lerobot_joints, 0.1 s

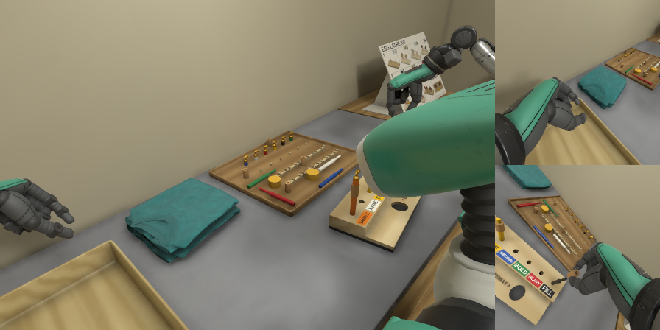R joints 133 97 -69 104 104 -93 -7, 452 -449 168, 1 -1 -100, 94 34 1, 4, tips 16 32 124, 17 57 125, 7 45 63, -10 42 56, -22 42 51. L joints 125 63 -71 64 121 -88 2, 615 343 191, -19 -54 -82, -94 35 -1, 11, tips 15 -28 125, 15 -65 125, 6 -44 74, -10 -40 66, -22 -39 60. Torso joints 73. Base. Camera 121 386 489, 66 -57 -48, -68 -73 -7
{"right_j1.pos": 133.0, "right_j2.pos": 96.8, "right_j3.pos": -69.5, "right_j4.pos": 104.5, "right_j5.pos": 104.5, "right_j6.pos": -92.8, "right_j7.pos": -7.4, "right_grip.pos": 4, "right_thumb_x.pos": 15.8, "right_thumb_y.pos": 32.3, "right_thumb_z.pos": 124.0, "right_index_x.pos": 16.7, "right_index_y.pos": 57.1, "right_index_z.pos": 125.2, "right_middle_x.pos": 6.7, "right_middle_y.pos": 44.6, "right_middle_z.pos": 62.7, "right_ring_x.pos": -9.7, "right_ring_y.pos": 42.4, "right_ring_z.pos": 56.0, "right_little_x.pos": -22.1, "right_little_y.pos": 42.0, "right_little_z.pos": 50.7, "left_j1.pos": 124.8, "left_j2.pos": 62.5, "left_j3.pos": -70.7, "left_j4.pos": 64.0, "left_j5.pos": 121.0, "left_j6.pos": -88.0, "left_j7.pos": 2.0, "left_grip.pos": 12, "left_thumb_x.pos": 15.4, "left_thumb_y.pos": -28.2, "left_thumb_z.pos": 124.7, "left_index_x.pos": 15.1, "left_index_y.pos": -65.0, "left_index_z.pos": 125.1, "left_middle_x.pos": 6.3, "left_middle_y.pos": -43.6, "left_middle_z.pos": 74.2, "left_ring_x.pos": -9.9, "left_ring_y.pos": -40.2, "left_ring_z.pos": 65.8, "left_little_x.pos": -21.6, "left_little_y.pos": -39.1, "left_little_z.pos": 59.7, "t1.pos": 72.5, "forward.pos": 0.0, "left.pos": 0.0, "turn_left.pos": 0.0}

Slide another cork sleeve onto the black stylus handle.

{"right_j1.pos": 132.7, "right_j2.pos": 98.3, "right_j3.pos": -69.5, "right_j4.pos": 105.6, "right_j5.pos": 105.3, "right_j6.pos": -92.8, "right_j7.pos": -7.8, "right_grip.pos": 0, "right_thumb_x.pos": 16.3, "right_thumb_y.pos": 43.9, "right_thumb_z.pos": 120.2, "right_index_x.pos": 18.3, "right_index_y.pos": 45.1, "right_index_z.pos": 120.9, "right_middle_x.pos": 6.6, "right_middle_y.pos": 44.8, "right_middle_z.pos": 63.3, "right_ring_x.pos": -9.8, "right_ring_y.pos": 42.5, "right_ring_z.pos": 55.9, "right_little_x.pos": -21.8, "right_little_y.pos": 42.1, "right_little_z.pos": 50.6, "left_j1.pos": 124.8, "left_j2.pos": 62.5, "left_j3.pos": -70.7, "left_j4.pos": 64.0, "left_j5.pos": 121.0, "left_j6.pos": -88.0, "left_j7.pos": 2.0, "left_grip.pos": 11, "left_thumb_x.pos": 15.5, "left_thumb_y.pos": -28.0, "left_thumb_z.pos": 124.9, "left_index_x.pos": 15.4, "left_index_y.pos": -65.2, "left_index_z.pos": 125.8, "left_middle_x.pos": 6.2, "left_middle_y.pos": -43.5, "left_middle_z.pos": 74.2, "left_ring_x.pos": -10.0, "left_ring_y.pos": -40.2, "left_ring_z.pos": 65.9, "left_little_x.pos": -21.4, "left_little_y.pos": -39.1, "left_little_z.pos": 59.8, "t1.pos": 72.4, "forward.pos": 0.0, "left.pos": -0.2, "turn_left.pos": 0.0}
